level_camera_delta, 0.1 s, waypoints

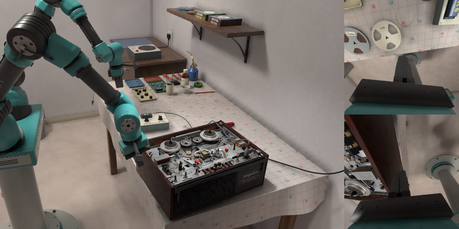R -107 684 934, 18 98 10, -87 20 -46, 0. L -272 646 1573, 10 99 0, 6 0 -100, 0. Camera 825, 1 46 89, 100 -2 0

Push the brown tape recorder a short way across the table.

R509501481499500501505 L508503447500515496501
